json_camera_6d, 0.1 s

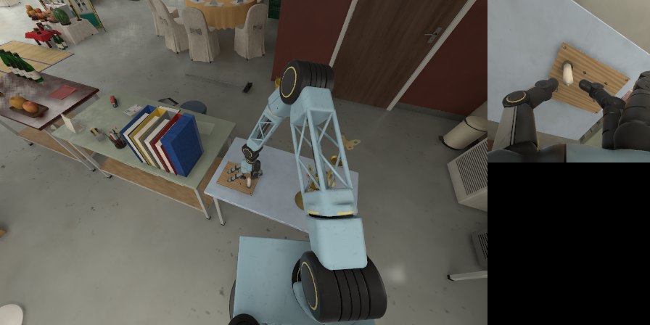R 35 90 1171, -3 59 81, -100 1 -4, 38, tips 0 -31 176, 30 123 158, 0 29 178, -30 124 158. Base. Camera 1133, 0 -59 -81
{"arm": {"position": [0.035, 0.090, 1.171], "rotation": [0.031, 0.809, -0.588, -0.999, 0.005, -0.044], "gripper": 0.038, "thumb": [0.000, -0.031, 0.176], "index": [0.030, 0.123, 0.158], "middle": [0.000, 0.029, 0.178], "ring": [-0.030, 0.124, 0.158]}, "base": [0.000, 0.000, 0.000]}

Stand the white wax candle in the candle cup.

{"arm": {"position": [0.035, 0.102, 1.186], "rotation": [0.030, 0.809, -0.586, -0.999, 0.005, -0.044], "gripper": 0.034, "thumb": [0.000, -0.029, 0.176], "index": [0.030, 0.125, 0.157], "middle": [0.000, 0.028, 0.178], "ring": [-0.030, 0.125, 0.157]}, "base": [0.000, 0.000, 0.000]}
